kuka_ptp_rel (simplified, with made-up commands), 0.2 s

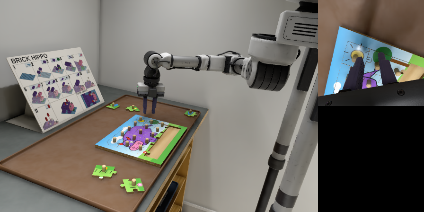R joints 74 82 -93 115 -98 92 96, 663 -126 66, -1 -1 -100, -82 -57 2, 27. Torso joints 617. Base. Camera 273 839 482, 32 -88 -35, -92 -37 10

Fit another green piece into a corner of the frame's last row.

PTP_REL {A1 -5.62, A2 0.31, A3 1.28, A4 -11.34, A5 0.30, A6 -0.65, A7 -9.37}
